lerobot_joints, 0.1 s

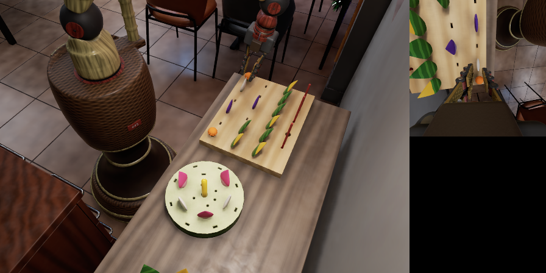R joints -42 18 26 89 5 56 109, 425 384 945, -16 -5 -99, -92 -35 16, 23. Torso joints 198. Base. Camera 935 -266 1640, -46 39 -80, 66 75 -1
{"j1.pos": -42.3, "j2.pos": 17.9, "j3.pos": 26.5, "j4.pos": 88.5, "j5.pos": 4.5, "j6.pos": 55.7, "j7.pos": 109.0, "grip.pos": 17, "t1.pos": 197.7, "forward.pos": 0.0, "left.pos": 0.0, "turn_left.pos": 0.0}

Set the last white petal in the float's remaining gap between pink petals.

{"j1.pos": -42.4, "j2.pos": 18.1, "j3.pos": 26.7, "j4.pos": 88.6, "j5.pos": 4.6, "j6.pos": 55.1, "j7.pos": 109.0, "grip.pos": 17, "t1.pos": 197.7, "forward.pos": 0.1, "left.pos": 0.1, "turn_left.pos": 0.0}
